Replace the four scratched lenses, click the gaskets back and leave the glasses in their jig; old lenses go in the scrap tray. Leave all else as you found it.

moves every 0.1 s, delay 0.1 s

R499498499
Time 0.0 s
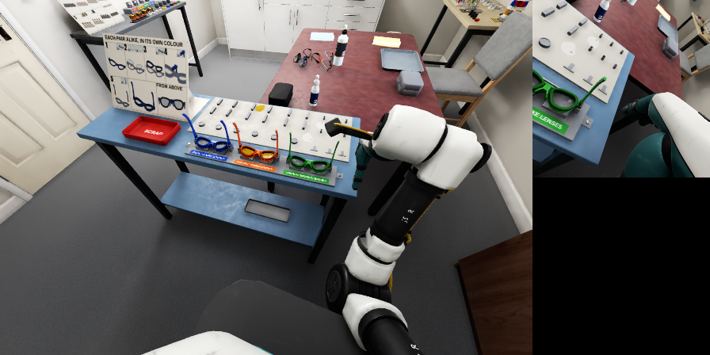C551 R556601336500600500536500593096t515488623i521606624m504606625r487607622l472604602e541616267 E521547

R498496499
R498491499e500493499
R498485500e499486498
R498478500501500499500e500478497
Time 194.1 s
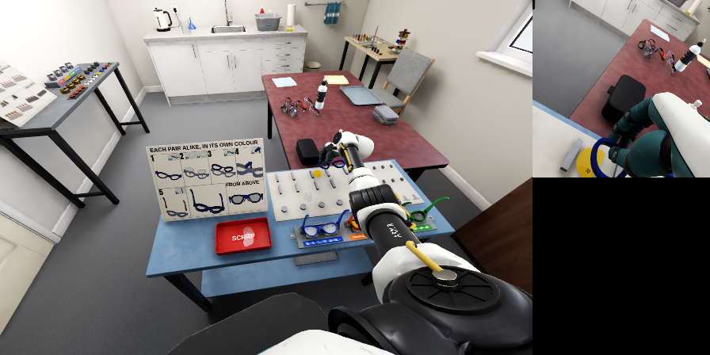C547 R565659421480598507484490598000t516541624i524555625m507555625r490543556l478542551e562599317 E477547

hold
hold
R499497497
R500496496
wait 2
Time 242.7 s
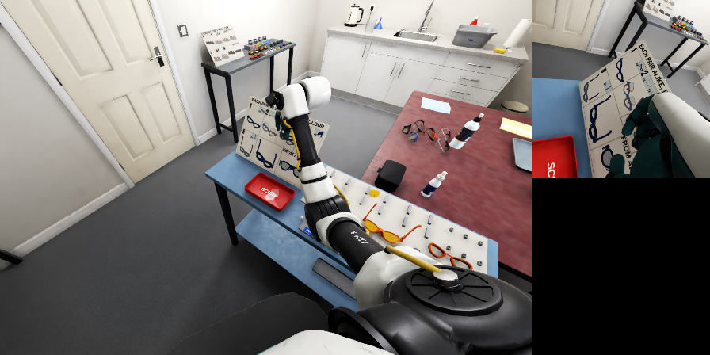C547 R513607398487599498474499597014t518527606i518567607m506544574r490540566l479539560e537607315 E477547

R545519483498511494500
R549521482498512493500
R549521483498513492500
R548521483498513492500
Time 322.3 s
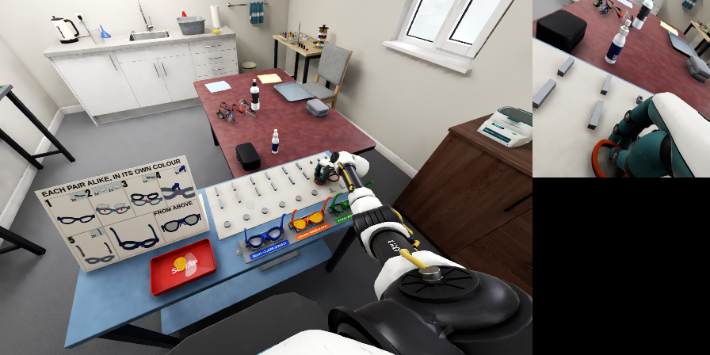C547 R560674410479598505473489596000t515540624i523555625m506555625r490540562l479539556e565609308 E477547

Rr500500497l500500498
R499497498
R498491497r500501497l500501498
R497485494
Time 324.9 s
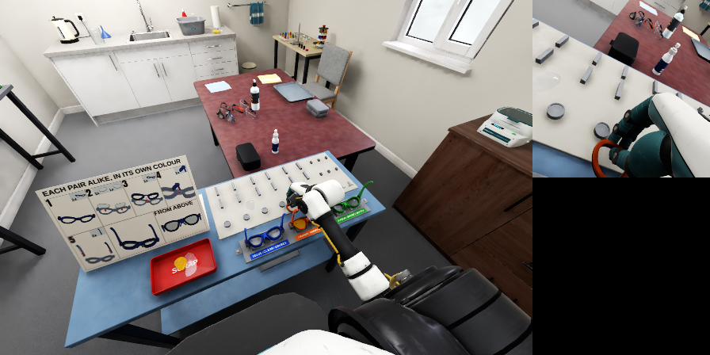C547 R525665367480598499469494595000t515540624i524554625m506555625r490543556l478542551e567630269 E477547

hold
hold
R502499491
R506499483500499499500
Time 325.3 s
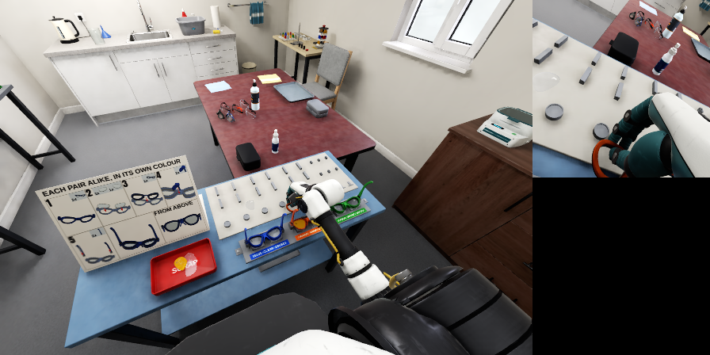C547 R525665367480598499469494595000t515540624i524554625m506555625r490543556l478542551e567630269 E477547

R509500476500498499500
R510500474501497500500
R510501473
R508502477500498500500
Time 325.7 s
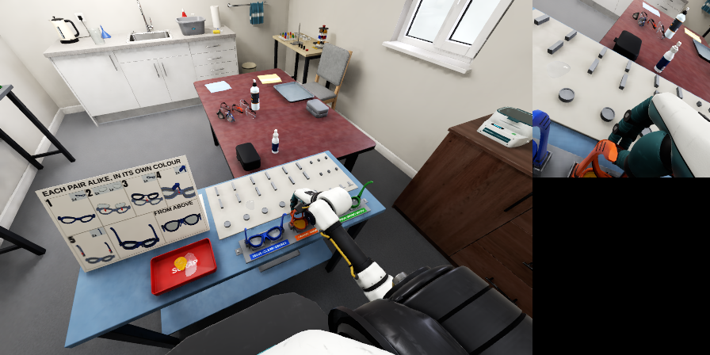C547 R529666358480598500467494594000t515540624i524554625m506555625r490543556l478542551e575628263 E477547

R505505485500498500500
R502507493
R499505498
hold
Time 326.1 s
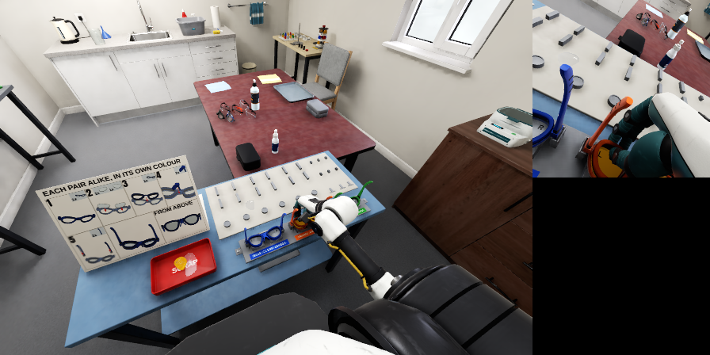C547 R531668353480598500465493593000t515540624i524554625m506555625r490543556l478542551e581625257 E477547

R499499500
hold
hold
R499500500
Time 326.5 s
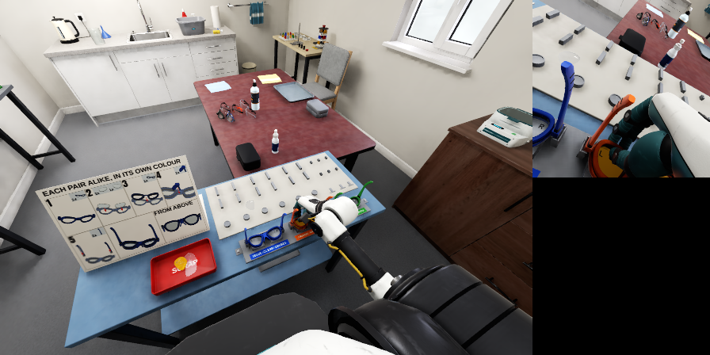C547 R531669353480598499465493593000t515540624i524554625m506555625r490543556l478542551e581625257 E477547

R499502501499500500500
R499503501
R499504501
R499504500
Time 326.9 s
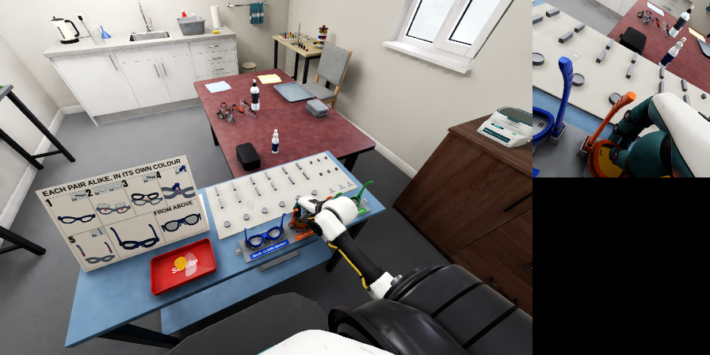C547 R531670353480598499465494593000t515540624i524554625m506555625r490543556l478542551e580626257 E477547

R499504500
R499498500
Rt502521491m499491496
hold
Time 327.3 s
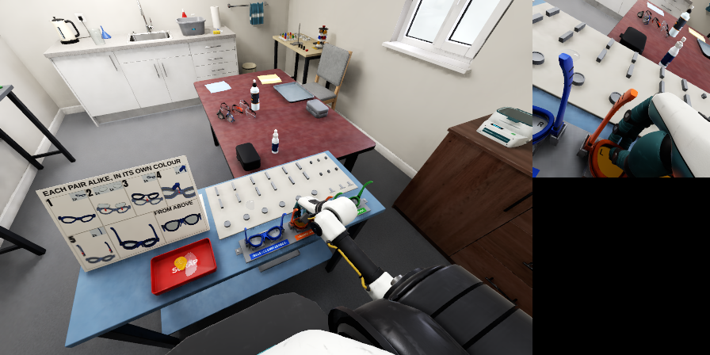C547 R531670354480598499465494593000t515540624i524554625m506555625r490543556l478542551e580626258 E477547

hold
hold
hold
Rt501511496i499494498m500495498
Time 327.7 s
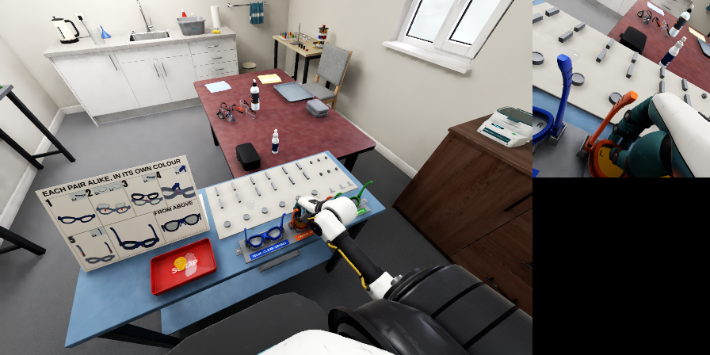C547 R531670353480598499465494594000t514540624i524554625m505555625r490543556l478542551e580626257 E477547

Rt501500500i500500501m500499500
Rt500498500i500502500m500502500
Rt500496500i500504500m500504500
Rt500496499i500505499m500505499
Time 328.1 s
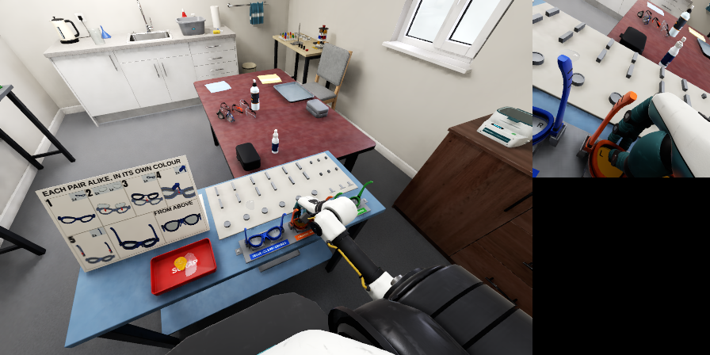C547 R531670353480598499465494594004t515537624i524556625m506556625r490543556l478542551e580626257 E477547

Rt500497500m500503500
Rt500497500m500502500r500498504l500499501
Rr500499503l501498505
R499497500r500498507l500499504
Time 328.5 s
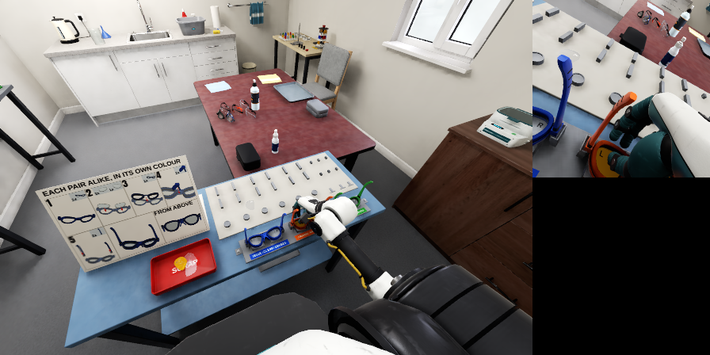C547 R531670353480598499465494593011t514534624i524560625m506560625r490543557l478541551e580626257 E477547

R499492500m501501500r500500504l500499503
R499490500499501500500r500500504l500500502
R499492500499502500500r500500502
R498495501499503500500r500500502l500500502
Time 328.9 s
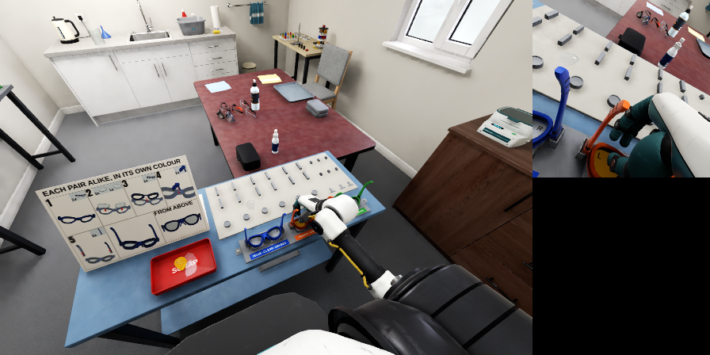C547 R531668353480598498465495594013t514533624i524561625m506561625r490541563l478540556e581625258 E477547

Rr500500502
Rr500500502l500500502
Rr500499501
Rt501503500i500497500m500496500r500499501l501499501
hold
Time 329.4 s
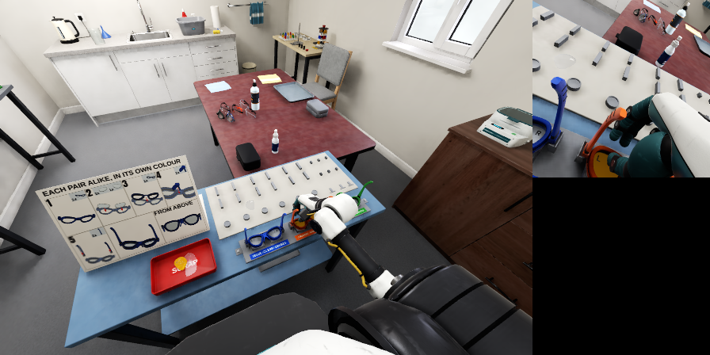C547 R531667354480598498468495595013t514533624i524561625m507561625r490541566l478540559e581625258 E477547

Rt500503500i500497500m500495500
Rt500503500i500496500m500495500
Rm500495500
Rt500503500i500496500m500495500
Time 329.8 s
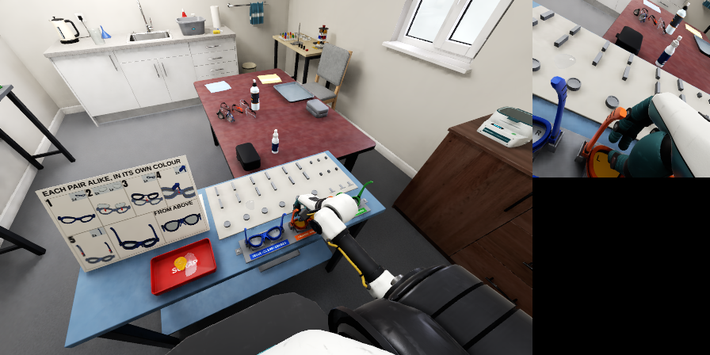C547 R531667354480598498468495595006t515536624i524558625m507557625r490540566l479539559e581625258 E477547

Rt500503500i500496500m500496500
Rt500503500i500496500
Rt500503500
Rt500503500
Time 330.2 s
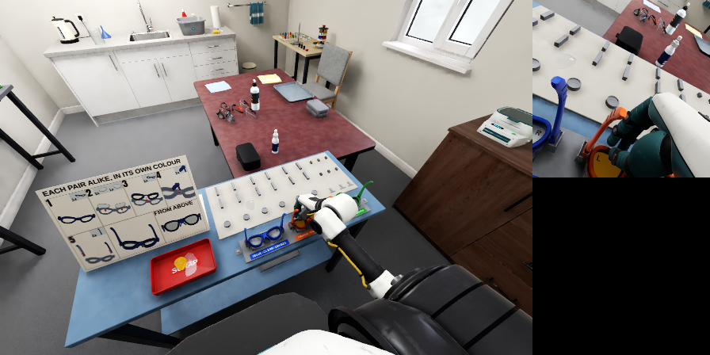C547 R531667354480598498468495595000t515540624i524552625m507551625r490540566l479539559e581625258 E477547

Rt500503499i499498500m499497499r500500499
Rt501510496i498495498m499494497r500500497l500501498
Rt502517493i497491496m499491495l501500497
Rt502519492i497491496m499491495r500500497l501500497
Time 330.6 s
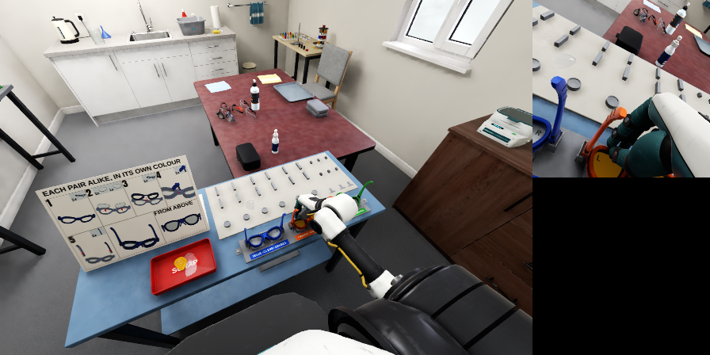C547 R531667354480598498468495595000t515542624i524550625m506549625r490540564l479539558e581625258 E477547

R499501500t502517493r500500497l501501498
R499504500501500499500r500500497l500500498
R499505500r500500497l500500498
R498505500r500500497l500500498
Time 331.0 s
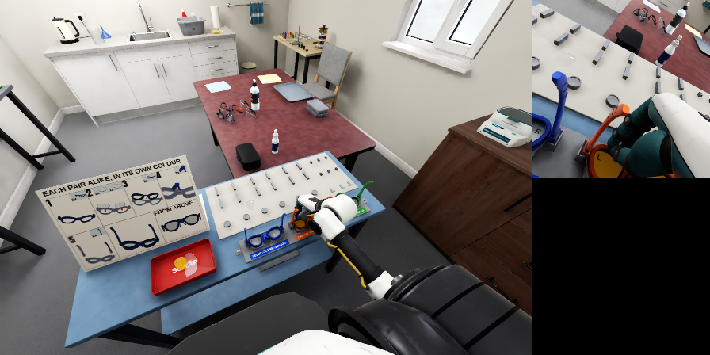C547 R531668354480598498468495595000t515544623i523550625m505548624r490540561l479540555e580626258 E477547

R499504500l500501498
Rr500501497l500501498
Rm500492497
Rl500501499
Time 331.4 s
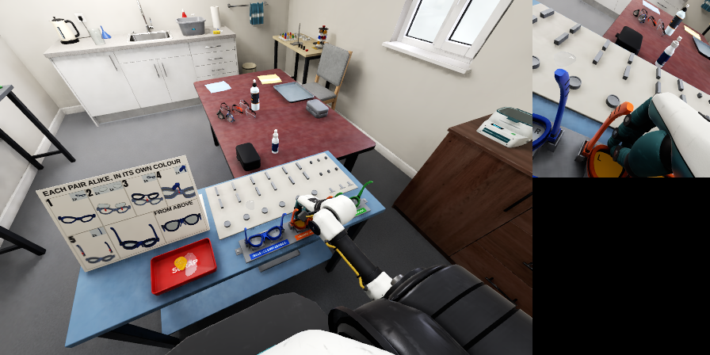C547 R531668354480598499468494594000t515543623i523550625m505547623r490540558l479540553e579626258 E477547

Rr499501499l500501499
R500499499t502514494i499493497m500495497r499501500l500501500
R499492499t501504498i500501499m500503500r500499502l501499503
R499486499t500492501i501509501m501512501r500499506l500499504
R499482500t500488501i501512501m501514501l501498506
